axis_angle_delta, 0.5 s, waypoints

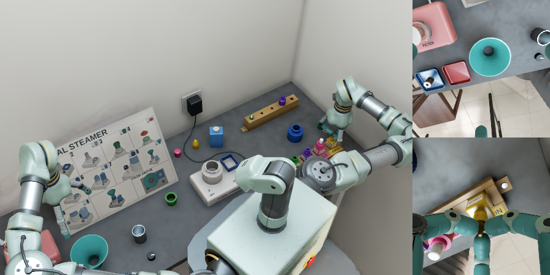R 186 -623 83, 0 0 -100, -97 -26 0, 9, tips 0 -12 130, 11 7 130, -11 7 131. L 515 286 285, 0 0 -100, 0 -100 0, 142, tips 0 82 147, 71 -41 147, -71 -41 147. Base. Camera -239 459 1378, 45 -45 -77, -72 -70 -2

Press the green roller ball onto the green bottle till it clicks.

right position: 0.0 0.0 1.9; gripper: 2.1; thumb: 0.0 -0.6 0.2; index: 0.5 0.2 0.2; middle: -0.6 0.3 0.2
left position: 0.0 0.0 0.0
base: 0.0 0.0 0.0
